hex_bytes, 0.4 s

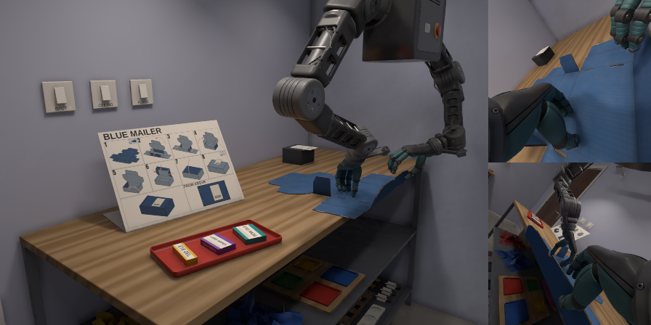R 552 349 1282, -48 87 7, -87 -47 -12, 44, tips 15 17 124, 21 77 125, 4 76 125, -12 77 122. L 364 397 1244, 0 100 1, 12 1 -99, 43, tips 13 -16 124, 21 -74 125, 4 -75 125, -12 -77 122. Base. Camera 1194, -1 23 97, 100 2 0

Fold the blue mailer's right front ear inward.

57D7807FE86993184E8A8800800800800800800800800800800800800800800800800800800B36801814801800800800800800800800800800800800800
